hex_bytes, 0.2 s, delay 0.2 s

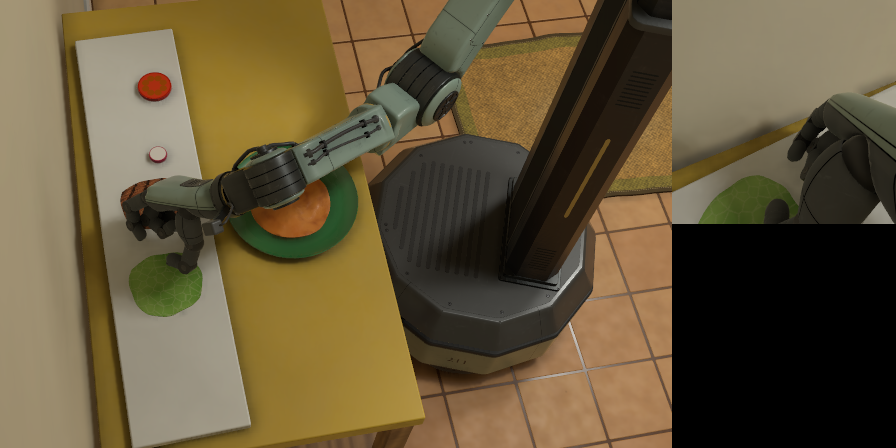R -167 1371 707, -30 88 -37, -77 1 64, 28, tips 22 23 129, 22 89 130, 7 52 90, -13 48 80. Camera 1423, 7 87 49, 100 -8 0

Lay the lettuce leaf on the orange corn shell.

7EF8058E1800800800C0A800800800800800800800800800800800800
